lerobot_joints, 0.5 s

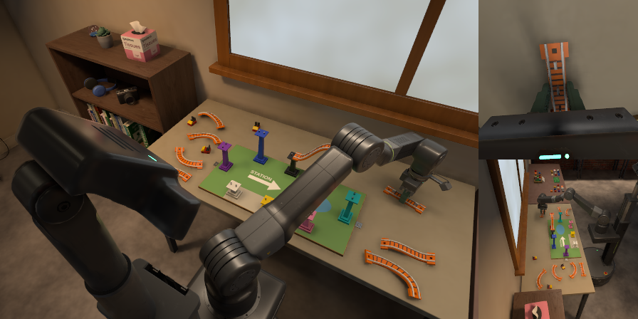R joints 26 73 34 0 73 81, 691 -373 818, 0 0 -100, -96 29 0, 28. Torso joints 437. Base. Camera -217 -216 1706, 61 38 -70, 51 -86 -2
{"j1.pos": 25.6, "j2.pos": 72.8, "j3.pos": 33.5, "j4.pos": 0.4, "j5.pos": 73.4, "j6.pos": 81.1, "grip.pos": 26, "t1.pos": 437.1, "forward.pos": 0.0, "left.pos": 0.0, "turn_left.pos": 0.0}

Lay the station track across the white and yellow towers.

{"j1.pos": 24.2, "j2.pos": 62.5, "j3.pos": 46.9, "j4.pos": 0.2, "j5.pos": 70.6, "j6.pos": 82.5, "grip.pos": 0, "t1.pos": 437.2, "forward.pos": 0.0, "left.pos": 0.2, "turn_left.pos": 0.0}
